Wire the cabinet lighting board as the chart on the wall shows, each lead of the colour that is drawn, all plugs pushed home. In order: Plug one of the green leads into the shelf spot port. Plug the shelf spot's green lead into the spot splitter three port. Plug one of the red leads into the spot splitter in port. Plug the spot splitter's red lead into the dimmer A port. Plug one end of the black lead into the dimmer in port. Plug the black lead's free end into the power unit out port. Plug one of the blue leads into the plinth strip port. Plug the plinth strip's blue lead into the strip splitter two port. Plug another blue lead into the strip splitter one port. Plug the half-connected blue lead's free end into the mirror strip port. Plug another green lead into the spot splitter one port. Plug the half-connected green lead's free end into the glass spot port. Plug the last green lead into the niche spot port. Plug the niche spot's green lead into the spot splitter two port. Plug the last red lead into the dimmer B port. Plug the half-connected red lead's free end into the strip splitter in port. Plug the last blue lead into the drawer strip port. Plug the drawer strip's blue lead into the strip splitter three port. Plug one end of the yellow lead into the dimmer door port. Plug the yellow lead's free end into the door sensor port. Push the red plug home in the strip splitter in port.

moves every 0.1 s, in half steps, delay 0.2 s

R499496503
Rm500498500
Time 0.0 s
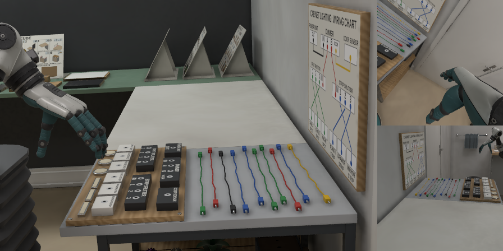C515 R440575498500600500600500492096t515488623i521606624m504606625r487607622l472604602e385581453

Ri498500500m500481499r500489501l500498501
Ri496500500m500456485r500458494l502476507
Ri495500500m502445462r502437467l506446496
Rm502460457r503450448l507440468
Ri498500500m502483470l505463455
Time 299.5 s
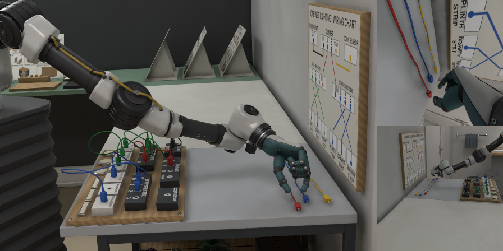C515 R558627563500567426600500500012t515528624i516566625m506543574r490540566l479539560e458572583

R493520492e528462567
R491512499e523466553
Rt500505500i500496500
hold
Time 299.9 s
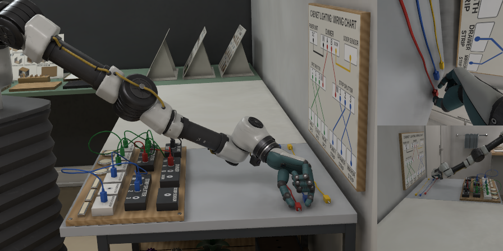C515 R559633557499567425600499498012t515528624i516566625m506543574r490540566l479539560e461568592

Rt501505500
R490498497501500502500t501505500i501494500
Rt501505500
R490498497t501505500i501493500
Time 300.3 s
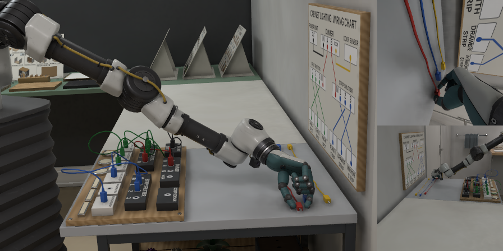C515 R559634557499567425600499498007t514532624i515565626m506543574r490540566l479539560e463565596

Rt500505500i501492499
Rt500505500i501491499
Rt500503499i501492498
Rt501508497i502487496m500500498r500500498l500500498
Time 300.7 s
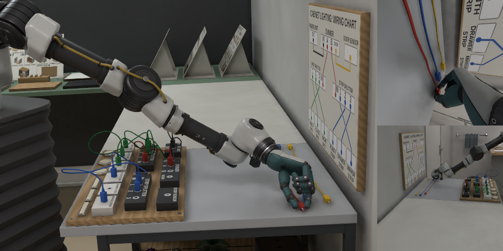C515 R559634558499567426600499498001t515537625i515563627m506543574r490540566l479539560e463565596

Rt502513494i503482493m500500497r500500497l501500497
Rt502514494i503482493m500500497r500500497
R490498497t502515495i503482494m500500497r500500497l501501497
R492488496500502500500m500500497r500500497e488520472
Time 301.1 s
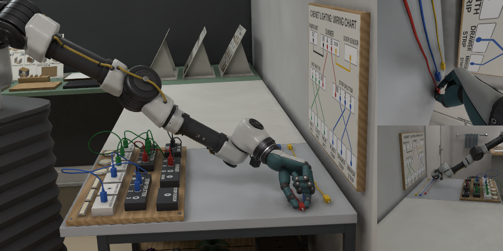C515 R559634557499567426600499498000t515538624i515561626m506544572r490540564l479539558e463565596

R492478501m500500497r500500497l500500498e476536445
R489458506500500500500t502512496i503485495m500500497r500500497l500500498e469540420
R488442513502500499500t501508498i502490497m500500497l500500498e476522421
R486424515502502495500t501507498i501491498m500500497r500501498l500501498
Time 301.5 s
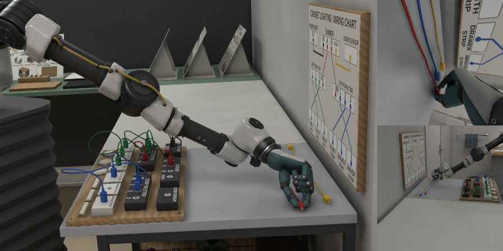C515 R559633557499567426600499498000t515537624i515560626m506544569r490540561l479540555e461568591

R485412516502506489500t501509497i501490497m500500497
R483392519500514481500t501512496i501488496r500501498l500501499
R480374522498520475500t501513496i502487496m500501498r500501498l500501499
R475362526497528467500t502514495i503486495l500501499
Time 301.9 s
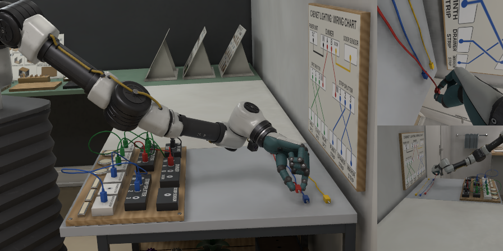C515 R558621560500568426600496497000t515536625i516560627m507544565r490541558l479540553e457571575

R466360531496530459500t502516494i503484494r500501499
R448372544497528450500m500500499r499502499
R428392555497520444500t502515495
R418420563499504437500
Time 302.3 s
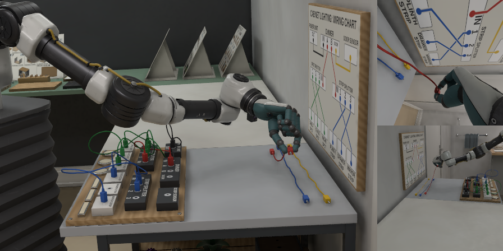C515 R554597565503566425595476482000t515537624i517560626m507545563r490542556l478542551e458565565

R415446564498490435500
R408468564507480436500
R400480565518478438500
R398486566528472441500
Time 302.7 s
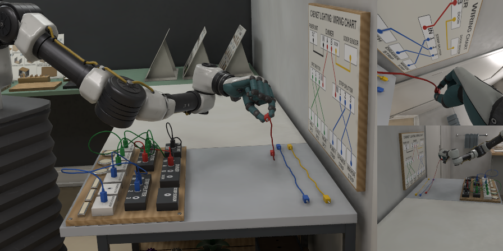C515 R540581576525561425578441479000t515537624i516559626m507545563r489543556l478542551e455565558

R399492561534468446500
R401496556542466456500
R401500550549468466500
R403500545560474477500
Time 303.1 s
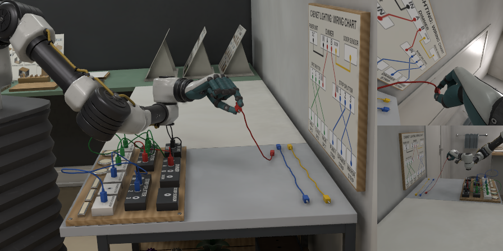C515 R523578589560555441555419480000t515537624i516559626m507545563r489543556l478542551e445570550

R408502539566482487500
R414506533570488499500
R418512531572492506500
R422522530570498513500
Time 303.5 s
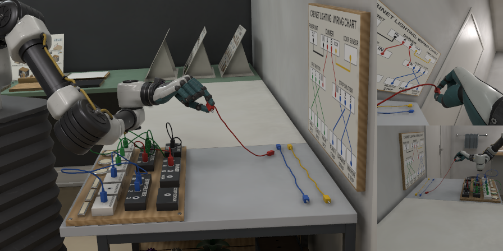C515 R505579598577558474546421459000t515537624i516559626m507545563r489543556l478542551e434576545

R426532531569506520500t503513496i502486496
R434552530563510527500t503509497i501491497
R442572529560514532500i500492498m500500501r500500501
R456592524555516529500r500499501l501500501
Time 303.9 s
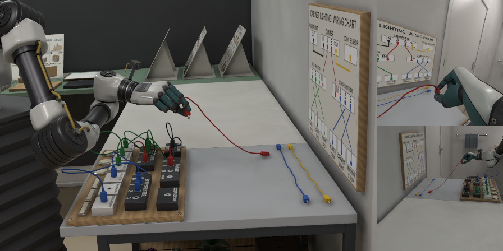C515 R490584605573568505551451430000t515537624i516559626m507545563r489543556l478542551e419586548

R462606520549520525500t501509497i501491497m500500502
R473606514535518515500t500510497i502488496m500500501
R481592511522514507500t500511497i502487496l500500499
R488570508t500513496i502486495m500500499r500501499
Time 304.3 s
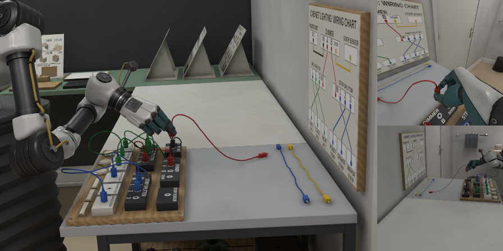C515 R481600610561575525548490413000t517537624i515561627m507545564r490542557l478542552e404593554

R494552506t501512496i502487496
R499530503t500508498i501491498
Rm500500501r500500501l500500501
hold
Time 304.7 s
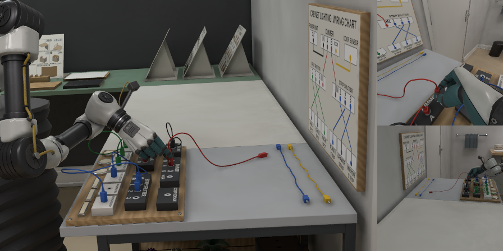C515 R478616611561574528543500410000t516537624i515560626m507545563r490543556l478542551e395595556

Ri502490497r500499501l501499501
R499498503500500500500
hold
R499498503
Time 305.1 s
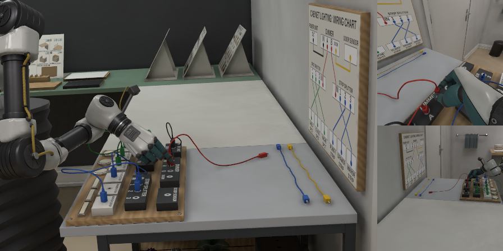C515 R478617611561574529543500410001t516537625i515560627m507545564r490543557l478541552e394595556

hold
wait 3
R500498506
R500500506
hold
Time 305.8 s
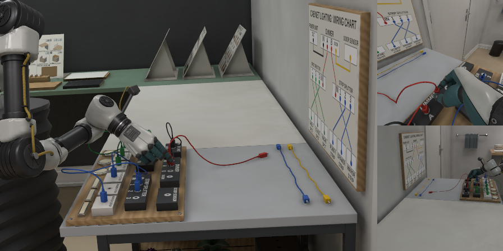C515 R478617611561574529543500410001t516537625i516560627m507545564r490542558l478541552e394595556

hold
hold
R499504504497500499500
R498510507495500498500
R498512507
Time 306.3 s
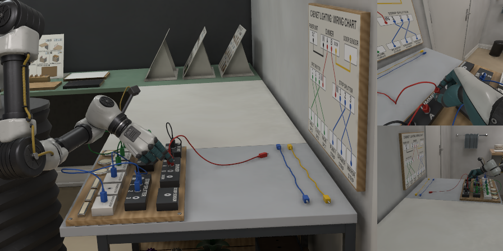C515 R478618612561574529543500410001t516537625i516560627m507545564r490542558l478541552e394595556

R499508504
R501506502
R501504502
R499504503
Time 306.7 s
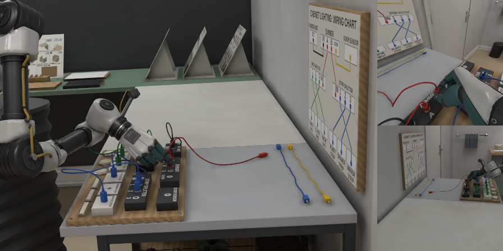C515 R478620612561574527543497410001t516537625i516560627m507545564r490542558l478541552e393596558

R499504503
R499504503
R499506503
Rt501510497i501490497
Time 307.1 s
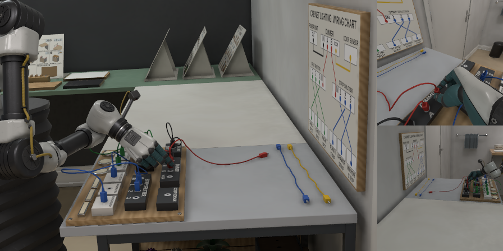C515 R479621612562574527543497410001t515537625i516560627m507545564r490542558l478541552e393596558

Rt501512496i501489496r500501499l500501499
Rt501513495i501487496m500500499
Rt501514495i502486495r500501499
Rt502515494i503484494
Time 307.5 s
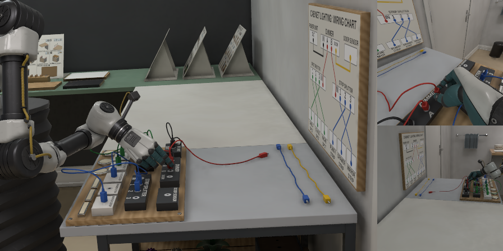C515 R478621612562574527543497410000t516537625i516560626m507545564r490542557l478541552e392596558

Ri503483494m500500499r500500499
hold
Rt501515495
hold
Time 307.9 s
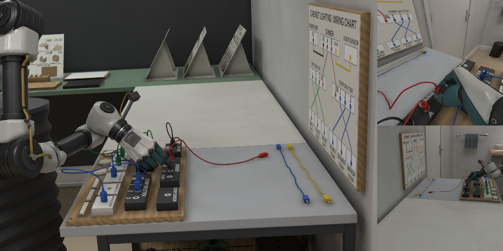C515 R479622612562574527543497410000t516537624i516560626m507545563r490543556l478542551e392596558

R498502505t502522491i504477491
R498506505t502526489i504473489
R498508505i503473488
R499510504
R499514504t504525489
